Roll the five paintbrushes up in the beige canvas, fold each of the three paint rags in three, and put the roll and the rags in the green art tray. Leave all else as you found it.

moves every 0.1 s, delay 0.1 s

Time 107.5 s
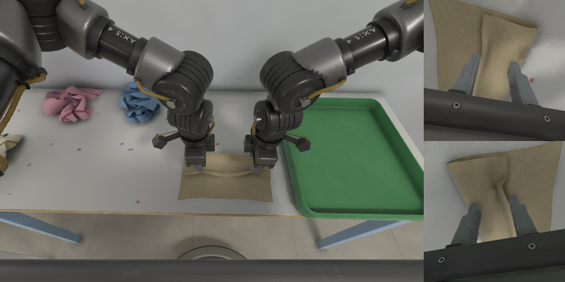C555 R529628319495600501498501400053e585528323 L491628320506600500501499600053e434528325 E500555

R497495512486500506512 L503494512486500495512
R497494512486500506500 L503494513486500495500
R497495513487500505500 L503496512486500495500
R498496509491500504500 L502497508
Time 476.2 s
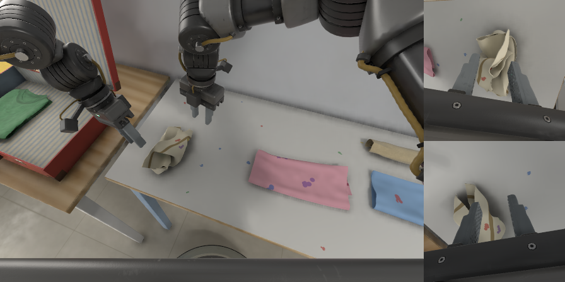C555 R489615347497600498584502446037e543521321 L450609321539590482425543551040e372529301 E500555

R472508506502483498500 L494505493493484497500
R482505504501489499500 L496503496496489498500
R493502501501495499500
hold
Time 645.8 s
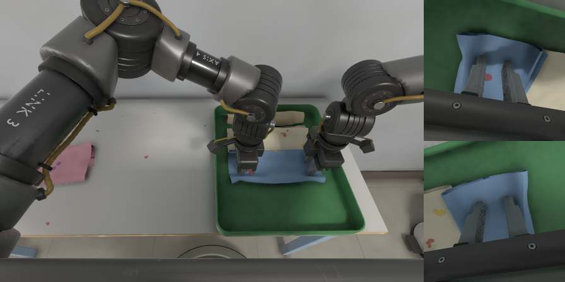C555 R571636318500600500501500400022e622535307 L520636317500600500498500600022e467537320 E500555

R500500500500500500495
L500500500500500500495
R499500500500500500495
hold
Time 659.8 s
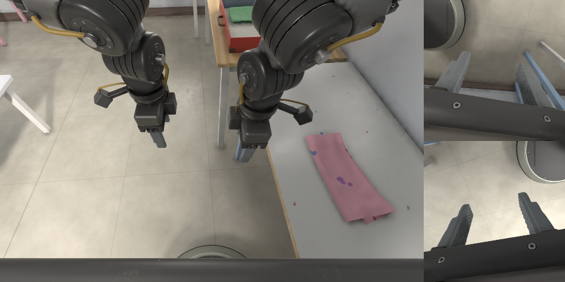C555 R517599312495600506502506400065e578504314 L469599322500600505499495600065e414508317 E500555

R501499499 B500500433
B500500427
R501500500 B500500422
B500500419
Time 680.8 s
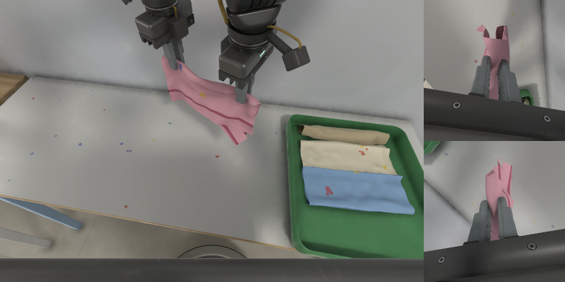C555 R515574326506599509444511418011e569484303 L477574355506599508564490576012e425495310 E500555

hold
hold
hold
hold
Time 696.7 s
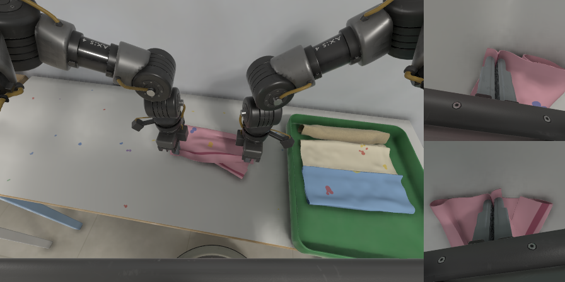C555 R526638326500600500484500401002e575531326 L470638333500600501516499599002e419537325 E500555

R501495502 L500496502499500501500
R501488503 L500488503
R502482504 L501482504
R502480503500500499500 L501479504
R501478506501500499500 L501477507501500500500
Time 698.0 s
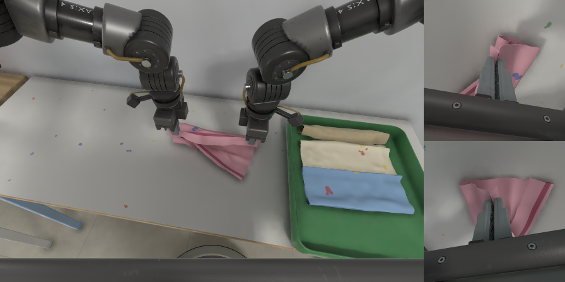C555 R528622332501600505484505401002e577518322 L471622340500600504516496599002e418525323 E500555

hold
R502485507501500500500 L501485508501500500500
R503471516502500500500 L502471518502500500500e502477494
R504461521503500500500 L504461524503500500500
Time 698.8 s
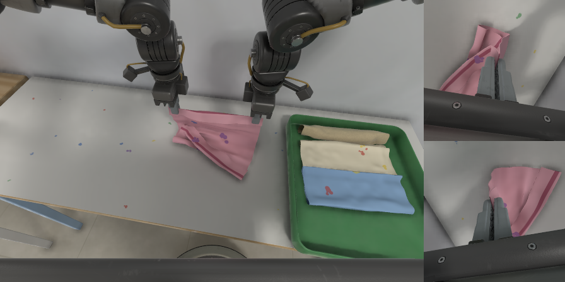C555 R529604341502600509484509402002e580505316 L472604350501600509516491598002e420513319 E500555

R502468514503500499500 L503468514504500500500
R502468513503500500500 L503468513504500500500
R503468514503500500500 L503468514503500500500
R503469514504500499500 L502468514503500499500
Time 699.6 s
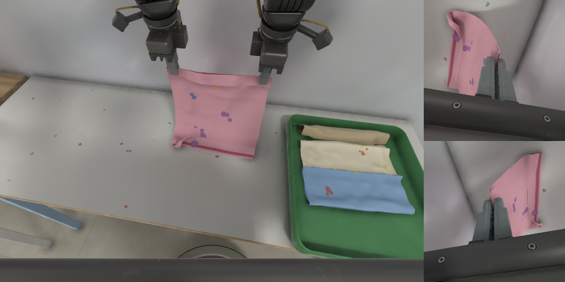C555 R531581351503598517484518403002e580493308 L474581361503599517515483597002e423501314 E500555

R504467515503500499500e494485489 L503467515503500500500e512484491
R503466516504500500500e493485489 L503467516503500499500e515480488
R502467516504500500500 L503468516503500499500e516480487
R502466516504500499500 L503466516504500499500
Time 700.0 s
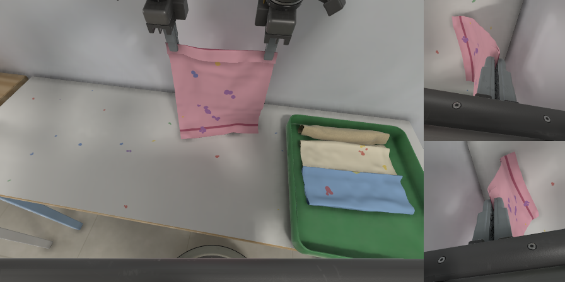C555 R532568357504598521485522404002e577486304 L475568367503598521516479597002e428494310 E500555

R503468514503500499500 L503468514504500500500
R502479510 L501478510
hold
hold
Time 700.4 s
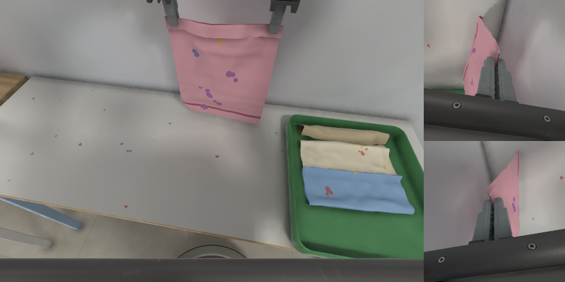C555 R533556363504597525485526405002e573482301 L476556372504597525515475596002e434488306 E500555

R500500500
hold
hold
hold
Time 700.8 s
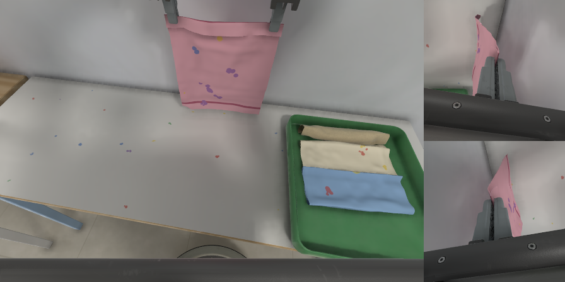C555 R533556363504597525485526405002e573482301 L476556372504597525515475596002e434488306 E500555

hold
hold
hold
hold
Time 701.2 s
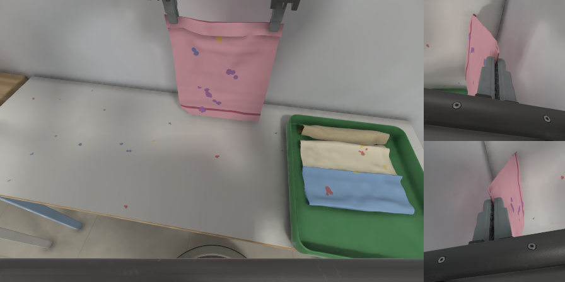C555 R533556363504597525485526405002e573482301 L476556372504597525515475596002e434488306 E500555

hold
hold
hold
hold
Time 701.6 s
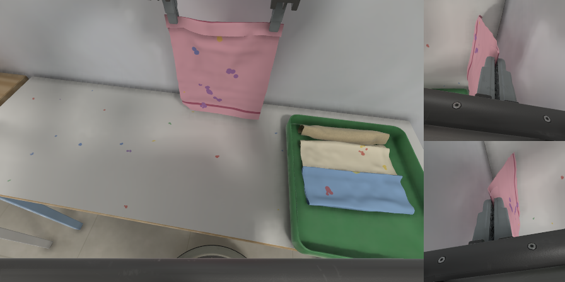C555 R533556363504597525485526405002e573482301 L476556372504597525515475596002e434488306 E500555

hold
hold
hold
hold
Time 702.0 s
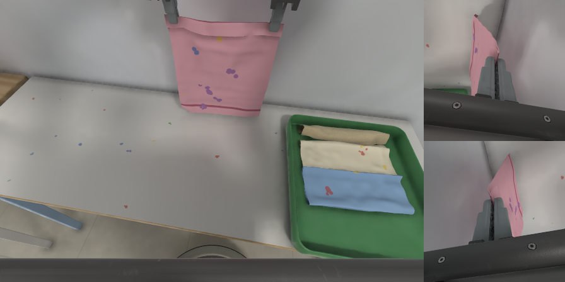C555 R533556363504597525485526405002e573482301 L476556372504597525515475596002e434488306 E500555

hold
hold
hold
hold
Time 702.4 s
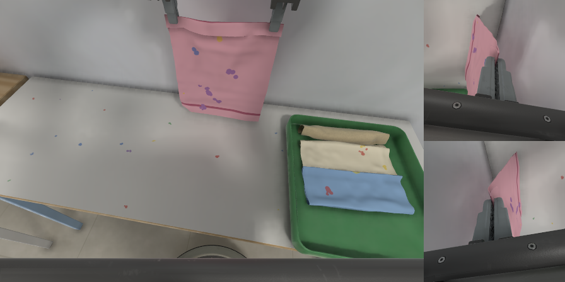C555 R533556363504597525485526405002e573482301 L476556372504597525515475596002e434488306 E500555

hold
hold
hold
hold
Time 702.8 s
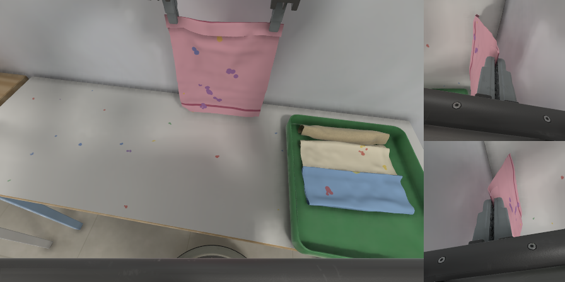C555 R533556363504597525485526405002e573482301 L476556372504597525515475596002e434488306 E500555

hold
hold
hold
hold
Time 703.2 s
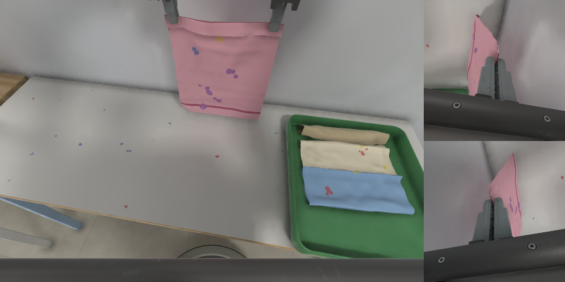C555 R533556363504597525485526405002e573482301 L476556372504597525515475596002e434488306 E500555

hold
R499507496 L500507496
R499514493 L499514493
R498519491 L498519491
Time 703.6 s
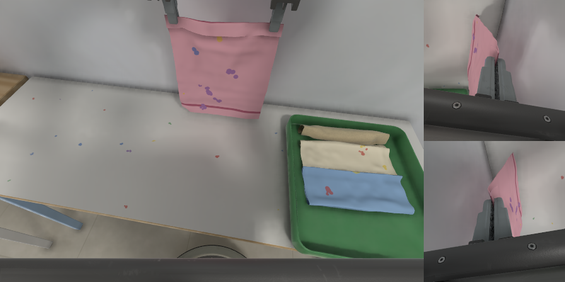C555 R533557362505597525485526405002e574483301 L476557372503597525515475596002e432489307 E500555

R498520490 L498520490
R497520484 L497520484
R496520477499500500500 L496520477499500500500
R495520472 L495519471
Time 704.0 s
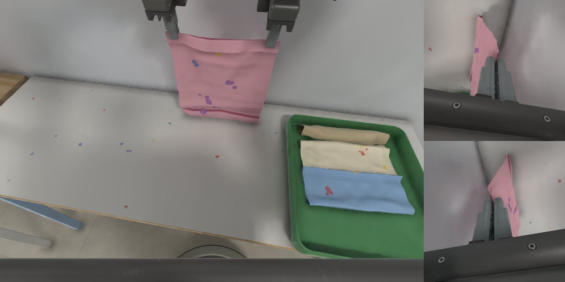C555 R532565357505597525485526405002e578485303 L475565367503597525515475596002e426492308 E500555

R495520470498500501500e507502500 L495520470498500500500
R495521470498500501500e506503501 L494521471498500500500e483503499
R496521470497500501500 L495521471497500500500
R495521471497500500500 L495520470497500500500
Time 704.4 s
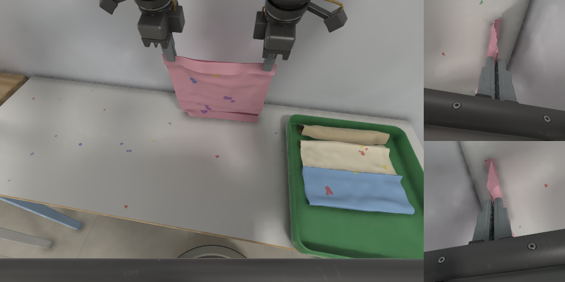C555 R530573346504597523484524404002e581487304 L473573355503597523515477596002e419493308 E500555

R495520471497500500500 L495521470497500500500
R495521471497500500500 L495521471497500501500
R495522470497500501500 L495522471497500501500
R495523470497500501500 L495523470497500501500
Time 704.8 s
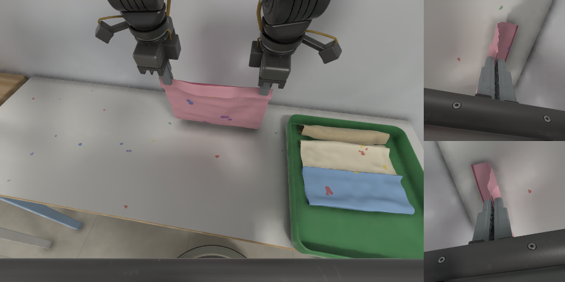C555 R529580336504598520484520403002e581489305 L472580345503598520515480597002e415495309 E500555

R495525470497500501500e494508507 L495525470497500500500
R495526470496500500500 L495526470496500500500
R495527470496500500500 L494527470496500500500e498511506
R494527471496500501500 L495527471496500501500
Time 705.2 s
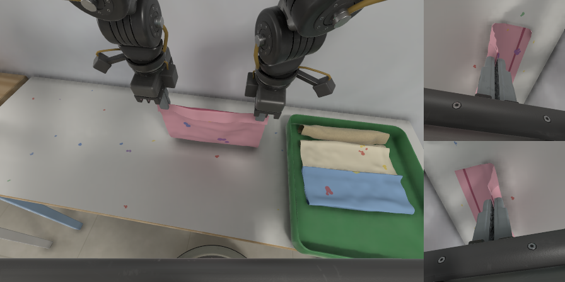C555 R527590325503599516484517403002e579492308 L470590334502599516515484597002e412499311 E500555

R495526471497500501500 L496527472496501501500
R497524475497500501500 L496524475
R497522479497500501500 L496522478497500500500
R496521481497500500500 L496521481497500500500
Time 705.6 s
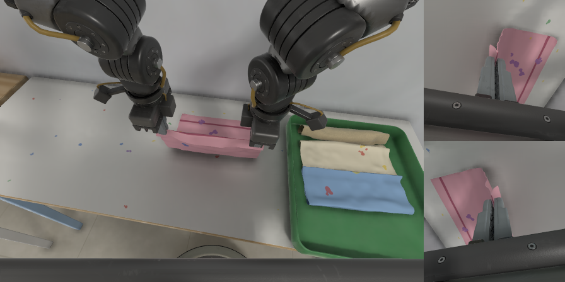C555 R525600313502599512484512402002e574498313 L468600323502599512516488598002e412504313 E500555

R497521482497500500500 L497521482497500501500
R497521482497500500500 L497521482497500501500
R497522482497500501500e487516508 L497522482497500501500
R497525481497500501500 L497525481497500500500
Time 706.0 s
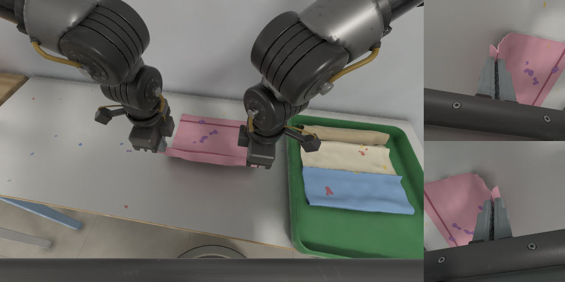C555 R524609306502600508484508402002e570504317 L467609316501600508516492598002e413510316 E500555

R497527481 L497527480497500500500e507519509
R497529480497500501500 L497529480497500500500
R497529481 L497529481497500501500
R497529483497500500500 L497529483
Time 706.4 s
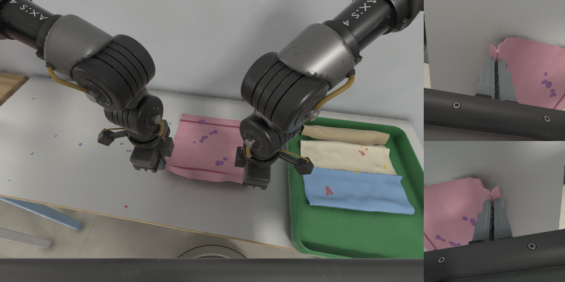C555 R522620298501600504483504401002e562516322 L466621307501600504516496599002e417521321 E500555

R497528484497499500500 L497528485498500500500
R497527486497500500500 L497527487497500500500
R498526487498500501500 L498526487
R499517492 L499517492
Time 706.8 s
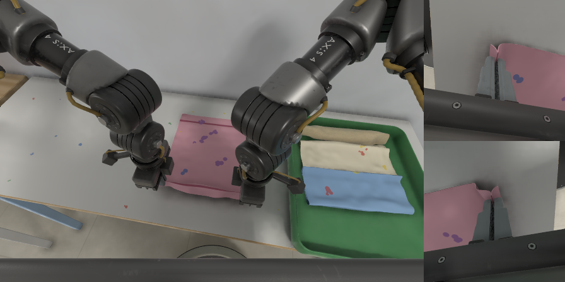C555 R521631292501600501484501401002e557528325 L465632301500600500516500599002e419531324 E500555

hold
hold
L500499499
hold
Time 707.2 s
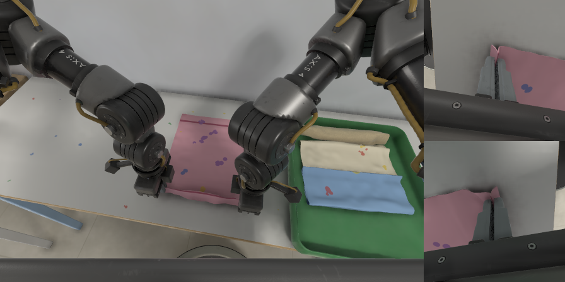C555 R521635291500600500484500401002e557530326 L464635300500600500516500599002e419533325 E500555

R500500500499500500500
hold
R500500499500500500510 L500500499500500500510
R499500498500500500506 L500500498500500500506
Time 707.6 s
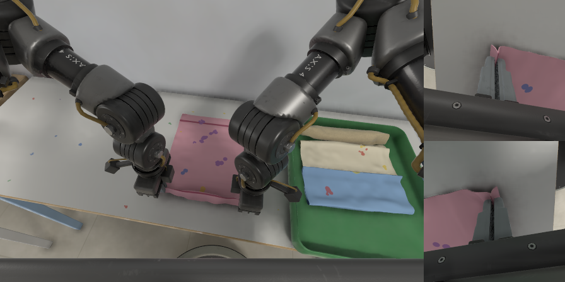C555 R521635291500600500484500401002e557530325 L464635300500600500516500599002e419533324 E500555

R499501497500500500512 L499501497499500500512
R499501497 L499501497
R500501497500500500515 L500501497500500500511
R500500496 L500501496
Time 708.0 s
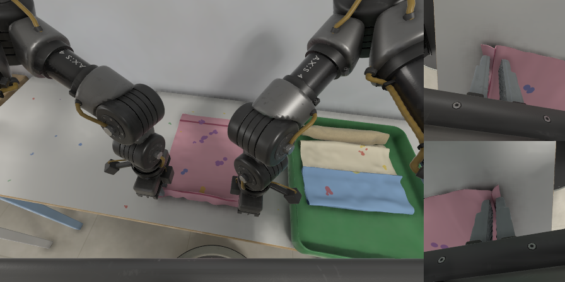C555 R521635290500600500484500401017e556531325 L464635299500600499516501599021e419534325 E500555

R499499495500500500504 L499499495500500500504
R499497492 L498497493
R499488494500500500506 L499488494500500500506
R500474498499500500500e505470493 L500474498499500501500e501471495
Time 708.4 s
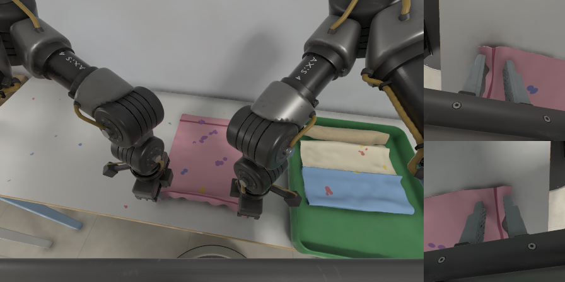C555 R521634287500600500484500401031e554529325 L464634297500600499516501599031e420533324 E500555

R502467510499500500504 L502467509499500501504e494463491
R505471523 L505470524
R506478535500500500504 L507478535500500500504
R506481540 L506481540
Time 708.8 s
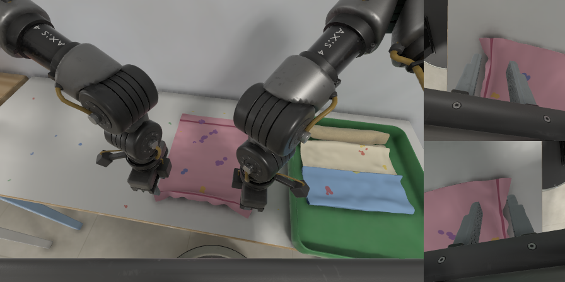C555 R522623293500600499484499401040e564517323 L465623302499600499516501599040e416521322 E500555

R507486542501500500500 L507487542501500499500
R508495543 L507494544
R508502546e520503499 L508502545e504503502
R508505548e515505500 L508505547
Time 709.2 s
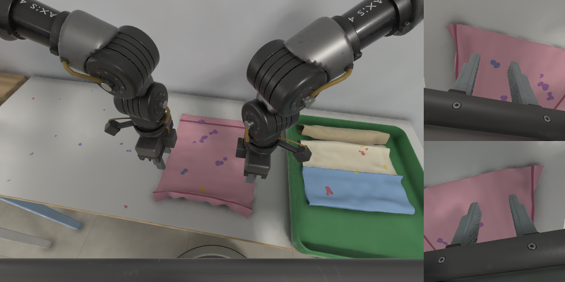C555 R524618307500600500484500401040e573515321 L467618316500600499516501599040e414519320 E500555

R508505548e511505500 L508505548
R509505547 L508505547
R508505546 L508505546
R508504547 L508505547
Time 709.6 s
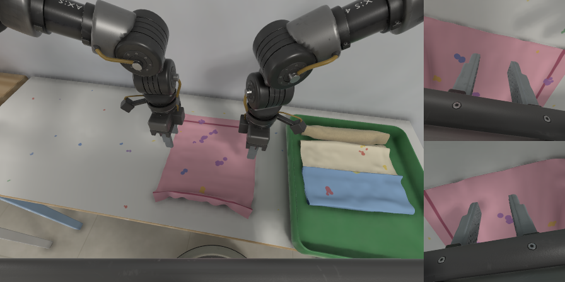C555 R527620328500600499484499401040e579518321 L470621337500600499516501599040e420522322 E500555

R507504537 L506504537
R504502520 L503502520
hold
R499499499 L500499499
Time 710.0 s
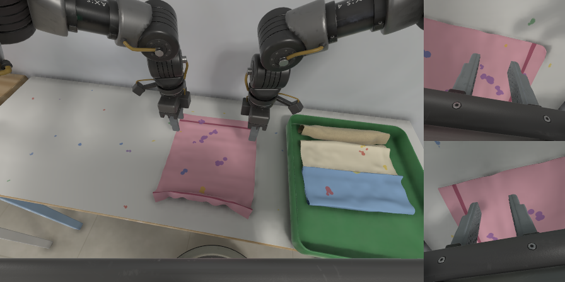C555 R529622339500600499484499401040e579520322 L472622349500600499516501599040e424524323 E500555

hold
R500502500 L500502500
R500513498 L499513498
R501524495e496515505 L497524494
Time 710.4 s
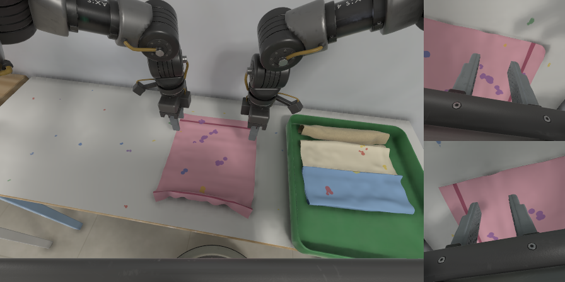C555 R529622340500600500484500401040e579520322 L472622349500600500516500599040e424524323 E500555

R501532493e495520506 L496532491
R500531494 L496531492
R500524496 L497525495
R500515498 L499515498e504509502
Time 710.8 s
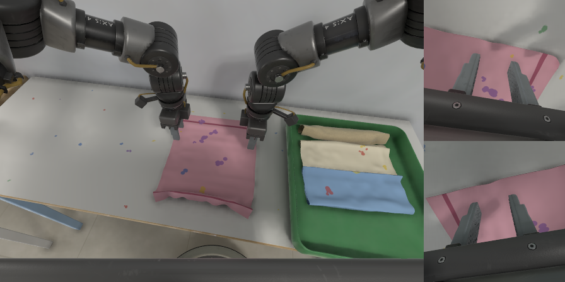C555 R530634337500600500484500401040e577529325 L471634346500600499516501599040e423533325 E500555

R500509499 L500509499
R500508499 L501507499
L500505500
hold
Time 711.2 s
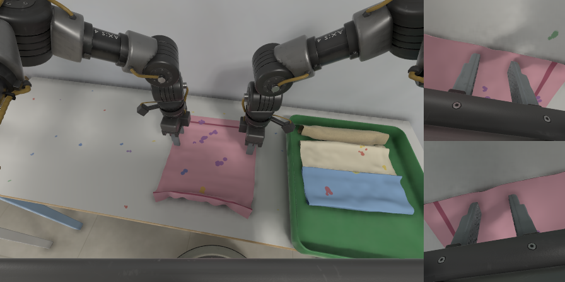C555 R529638337500600500484500401040e577531325 L471638346500600499516501599040e424535325 E500555

L500500500
hold
hold
R500501500 L499500500
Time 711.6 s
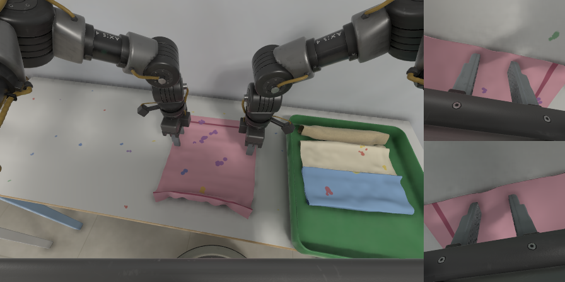C555 R529639337500600500484500401040e577532325 L471639346500600500516500599040e424535325 E500555

L499502500
R500502500 L500503500
R500502500 L500503500
R500502500 L500503500
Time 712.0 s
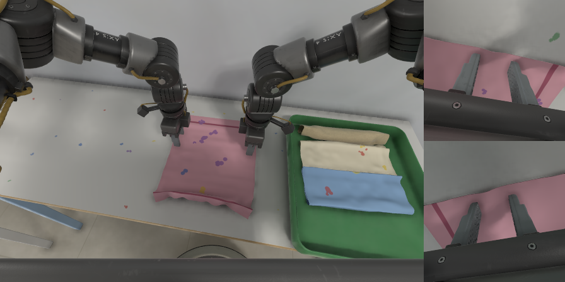C555 R529639337500600500484500401040e577532325 L471639346500600500516500599040e424536325 E500555

R500502500
R500503500
hold
R500503500500500500495 L500504500499500500495
R500502500
L500503500
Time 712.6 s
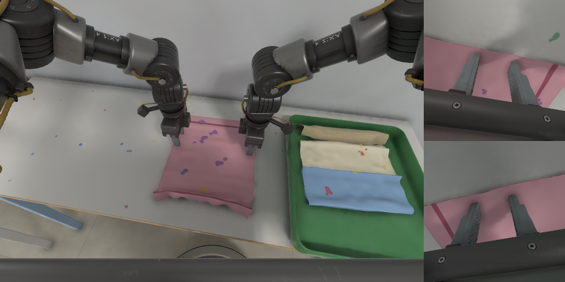C555 R529639338500600500484500401039e577532326 L471639346500600500516500599035e424536326 E500555

hold
R500503501500500500495 L500503499500500500495
hold
R501502501
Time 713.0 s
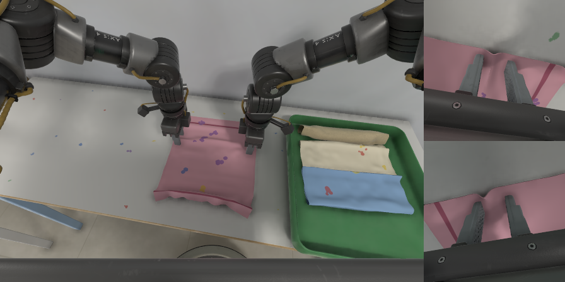C555 R529639337500600500484500401030e577532326 L471639346500600500516500599030e424536326 E500555

hold
R500502501500500500497 L500504500499500500497
hold
R500503500 L500503500
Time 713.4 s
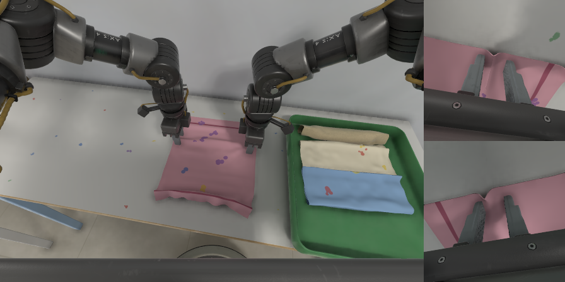C555 R529639337500600500484500401027e577532326 L471639346500600500516500599027e424536326 E500555

hold
R500502500500500500495 L500503500500500500495
hold
hold
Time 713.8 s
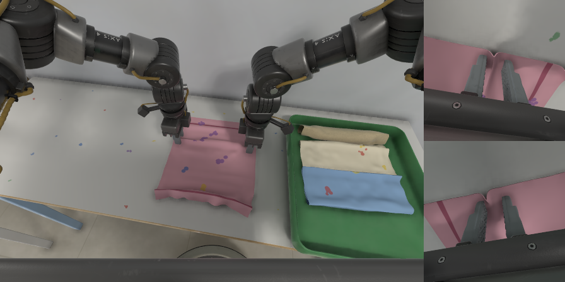C555 R529639337500600500484500401023e577532326 L471639346500600500516500599022e424536326 E500555

R500503501
R500503501500500500496 L500503500499500500496
hold
R501502500
L500504500500500500500
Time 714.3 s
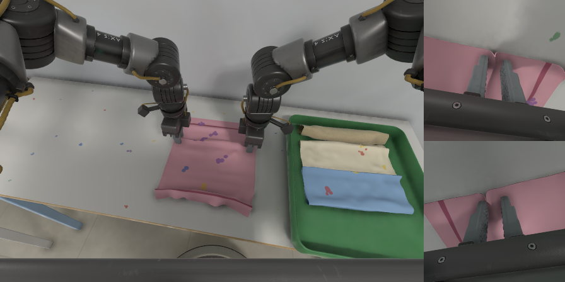C555 R529639338501600500484500401019e577532326 L471639346500600499516501599018e424536326 E500555

R500503501500500500495 L500504500500500500496
L500503500
hold
hold
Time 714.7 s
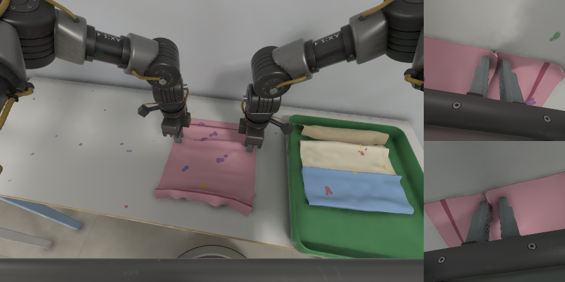C555 R529639338501600500484500401014e576532326 L471639346500600500516500599015e424536326 E500555

R500502500500500500497 L500503500500500500496
hold
R501503500
L499504500
R501502500500500500497 L499503500500500500497
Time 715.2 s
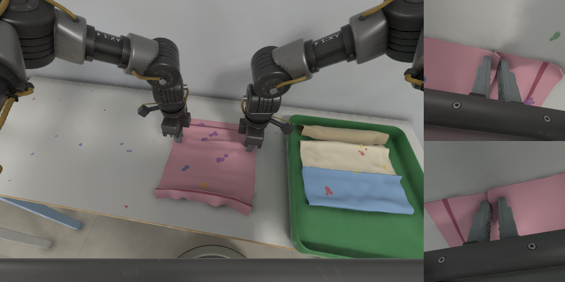C555 R529639337501600500484500401012e576532326 L471639346500600500516500599011e424536326 E500555

R500503501499500500497
R500503501
L500504501
R500503500500500500497 L500504501499500500497
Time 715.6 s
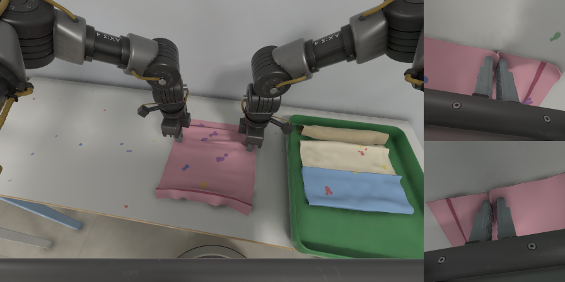C555 R529639338500600500484500401009e577532326 L471639346500600500516500599006e424536326 E500555

hold
R500503501 L500503501500500500505
hold
R500503501500500500497 L500504501500500500497
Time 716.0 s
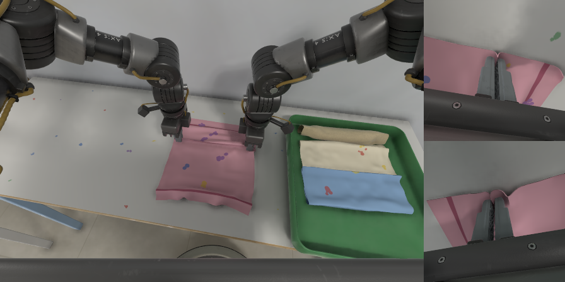C555 R529639338500600500484500401004e577532326 L471639346500600500516500599004e424536326 E500555

L499503500500500500497
R500502500
hold
hold
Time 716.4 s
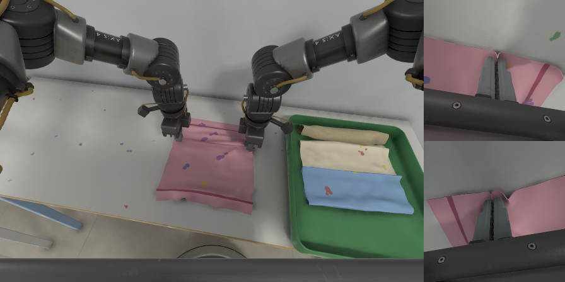C555 R529639337500600500484500401002e577532326 L471639346500600500516500599002e424536326 E500555

R500503500500500500504 L499504500499500500504
hold
L499503500
R500502501
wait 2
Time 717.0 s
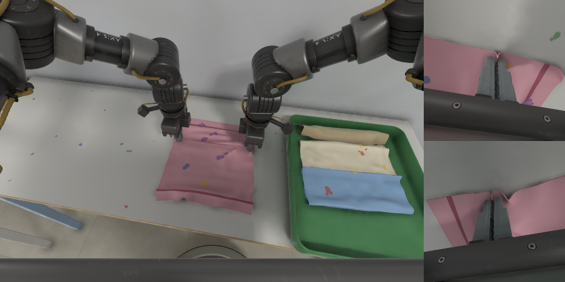C555 R529639337500600500484500401002e577532326 L471639346500600499516501599002e424536326 E500555

R500502500
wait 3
R500492499 L499493499
R500483497 L499483498
R500475497500501500500 L499475497501500500500
R500473495 L499473495
